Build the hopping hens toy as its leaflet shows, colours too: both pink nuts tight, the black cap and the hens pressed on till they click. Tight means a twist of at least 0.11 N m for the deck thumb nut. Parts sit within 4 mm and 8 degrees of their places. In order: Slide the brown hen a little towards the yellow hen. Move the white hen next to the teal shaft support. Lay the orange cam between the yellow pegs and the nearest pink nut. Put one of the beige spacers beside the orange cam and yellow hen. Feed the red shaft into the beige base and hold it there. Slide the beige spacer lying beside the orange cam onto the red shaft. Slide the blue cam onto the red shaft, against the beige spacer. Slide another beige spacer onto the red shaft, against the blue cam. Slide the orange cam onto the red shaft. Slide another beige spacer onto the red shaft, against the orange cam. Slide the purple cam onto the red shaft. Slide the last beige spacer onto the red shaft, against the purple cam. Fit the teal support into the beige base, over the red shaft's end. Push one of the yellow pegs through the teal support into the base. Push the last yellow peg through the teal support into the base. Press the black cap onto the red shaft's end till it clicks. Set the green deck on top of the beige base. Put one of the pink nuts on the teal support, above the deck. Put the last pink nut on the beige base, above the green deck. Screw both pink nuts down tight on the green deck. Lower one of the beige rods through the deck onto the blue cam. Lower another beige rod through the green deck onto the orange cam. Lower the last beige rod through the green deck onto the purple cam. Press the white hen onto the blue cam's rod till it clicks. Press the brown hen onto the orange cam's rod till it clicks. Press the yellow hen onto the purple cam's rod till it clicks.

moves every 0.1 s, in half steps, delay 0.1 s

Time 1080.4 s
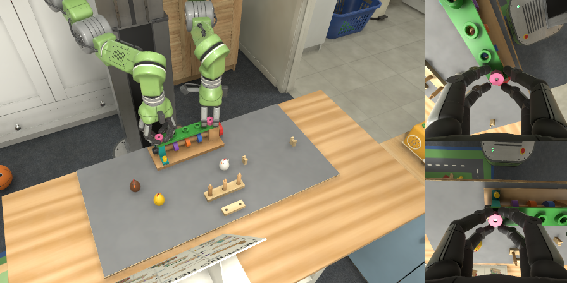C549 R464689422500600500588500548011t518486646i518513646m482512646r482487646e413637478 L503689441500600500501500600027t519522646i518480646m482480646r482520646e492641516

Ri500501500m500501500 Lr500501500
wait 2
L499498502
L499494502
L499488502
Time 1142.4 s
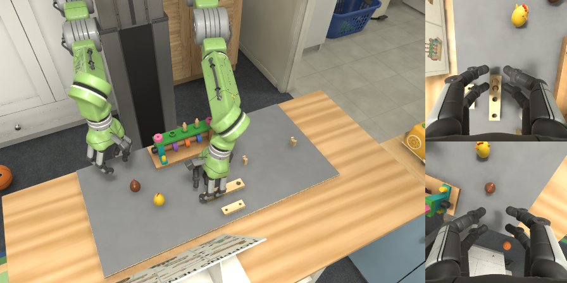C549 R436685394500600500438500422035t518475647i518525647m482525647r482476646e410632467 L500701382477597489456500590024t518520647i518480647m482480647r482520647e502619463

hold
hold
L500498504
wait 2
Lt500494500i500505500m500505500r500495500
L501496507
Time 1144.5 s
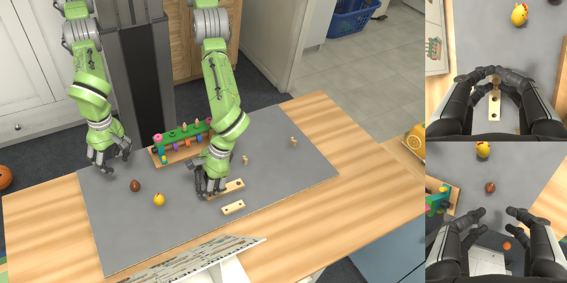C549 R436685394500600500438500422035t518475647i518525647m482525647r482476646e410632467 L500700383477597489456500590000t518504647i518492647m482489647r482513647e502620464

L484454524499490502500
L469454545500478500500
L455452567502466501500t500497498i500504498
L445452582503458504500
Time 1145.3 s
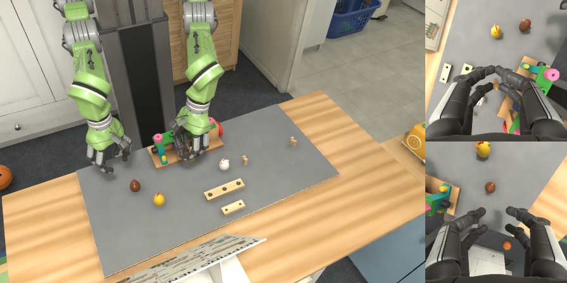C549 R436685395500600500438500422035t518475647i518525647m482525647r482476646e410633467 L486682403482596480424500565000t518504646i518491646m482489647r482513647e492629493

L446460580504456506500
L455472570503462504500
L468490553503474504500
L480502533502484501500
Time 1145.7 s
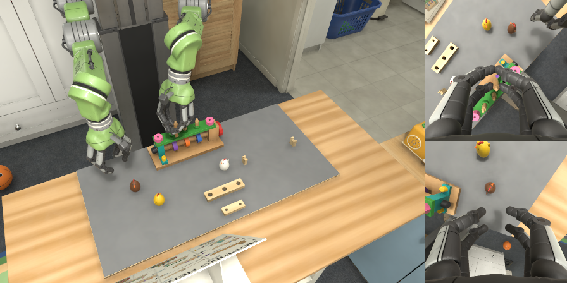C549 R436685395500600500438500422035t518475647i518525647m482525647r482476646e410633466 L476674419486596475408497540000t518504646i518491646m482489647r482513647e488628511

L490504515502492501500
hold
Le499552488
L500498504
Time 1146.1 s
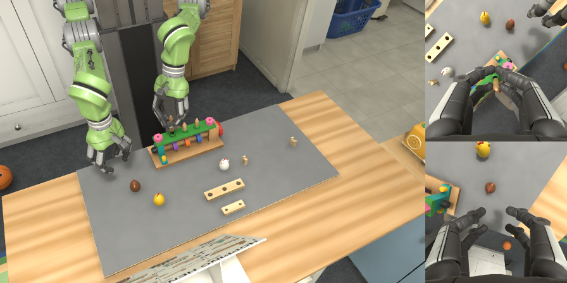C549 R436685394500600500438500422035t518475647i518525647m482525647r482476646e410633466 L473674423488596475406496533000t518504646i518491646m482489647r482513647e488629515

hold
hold
hold
hold
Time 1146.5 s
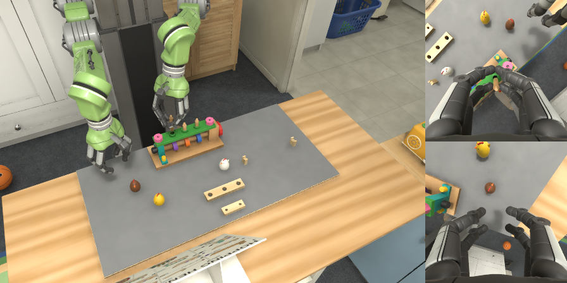C549 R436685394500600500438500422035t518475647i518525647m482525647r482476646e410633466 L473674424487596475406496533000t518504646i518491646m482489647r482513647e488629515

L499502502494500499500
L498504504490500497500
L499506506492500498500
L500508504
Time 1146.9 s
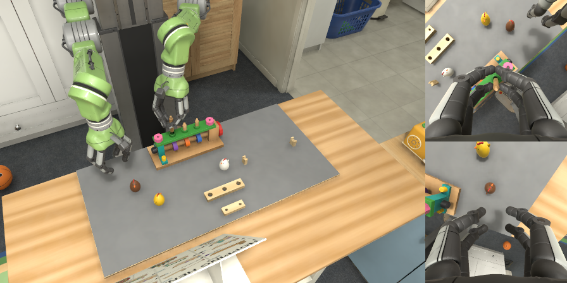C549 R436685394500600500438500422035t518475647i518525647m482525647r482476646e410633466 L473675424488595472406498533000t518504646i518491646m482489647r482513647e488630517

L501512503498500499500
L499514502
L499522502
L499526502i500503498
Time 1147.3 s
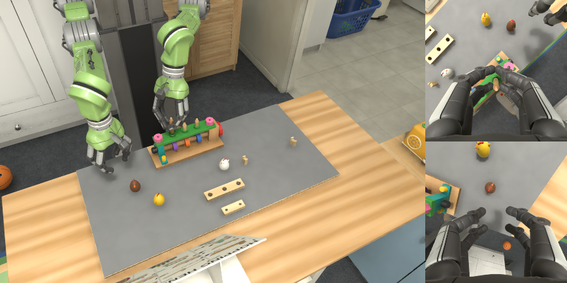C549 R436685394500600500438500422035t518475647i518525647m482525647r482476646e410633466 L473677424489595470406499533000t518504646i518491646m482489647r482513647e488631518

L501526503
L500522504
L500516504
L499512502
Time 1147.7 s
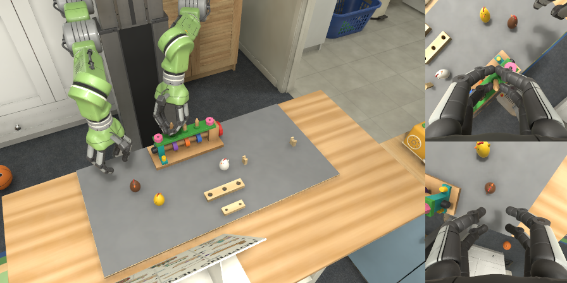C549 R436685394500600500438500422035t518475647i518525647m482525647r482476646e410633466 L473683424489595470406499533000t518504646i518491646m482489647r482513647e488633519

Le500542496
L501502503
Li500504499
hold
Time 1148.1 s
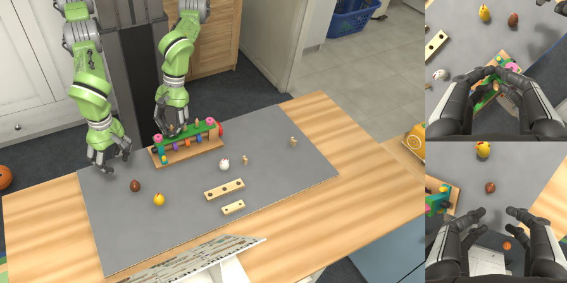C549 R436685394500600500438500422035t518475647i518525647m482525647r482476646e410633466 L473684424489595470406499533000t518504646i518491646m482489647r482513647e488635519

hold
Lt500500499i500502499m500505498r500495498
Lt500507500i500496500m500500499r500500499
Lt500514501i500490501m500494500r500505500
Lt500515501i500488501m500492500r500507500
Lt500510500m500492500r500507500
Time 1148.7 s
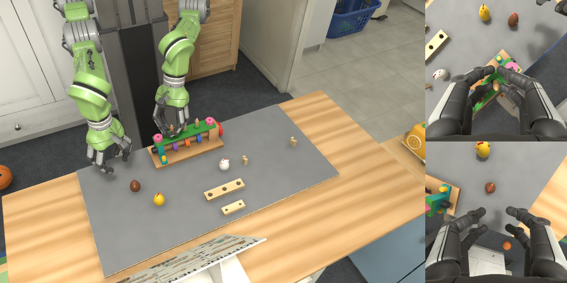C549 R436685394500600500438500422035t518475647i518525647m482525647r482476646e410633466 L473684424489595470406499533007t518511646i518488646m482487647r482514646e488635519

Lm500495500r500504500
Lm500498500
Lt500499500i500501500
Lt500499500i500501500
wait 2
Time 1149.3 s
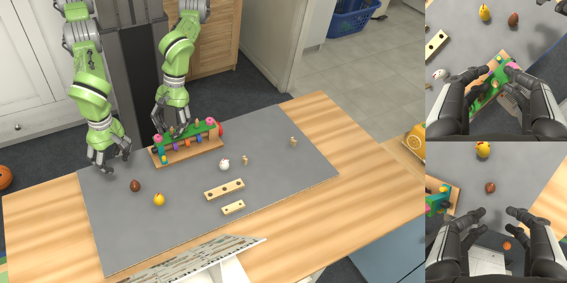C549 R436685394500600500438500422035t518475647i518525647m482525647r482476646e410633466 L473684424489595470406499533024t518520646i518480647m482480647r482520646e488635519

hold
hold
L500500500
Le500530496
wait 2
Le500514500
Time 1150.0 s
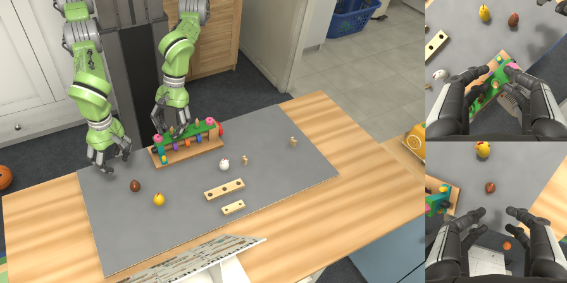C549 R436685394500600500438500422035t518475647i518525647m482525647r482476646e410633466 L473685424489595470406499533024t518520646i518480647m482480647r482520646e488637518

hold
hold
L499482502t500503500i500497500m500497500r500503500
L504464502t500509500i500491500m500492500r500508500
